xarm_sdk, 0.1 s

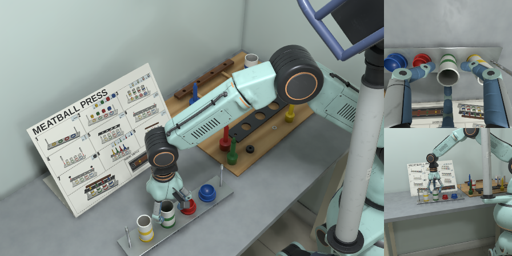R 230 537 85, -1 0 -100, 41 91 0, 57, tips 0 -37 146, 32 18 147, -31 18 147. Base. Camera -393 835 1128, 59 -36 -73, -53 -85 0
arm.set_servo_cartesian([230.5, 536.9, 85.3, -179.8, -0.3, 156.0])
arm.set_gripper_position(342)
arm.move_thumb(0.0, -36.7, 146.4)
arm.move_index(32.1, 18.2, 146.6)
arm.move_middle(-31.3, 18.0, 146.8)
base.move(0.0, 0.0, 0.0)

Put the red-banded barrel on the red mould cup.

arm.set_gripper_position(357)
arm.move_thumb(0.0, -37.8, 146.4)
arm.move_index(32.7, 18.7, 146.5)
arm.move_middle(-33.1, 18.9, 146.7)
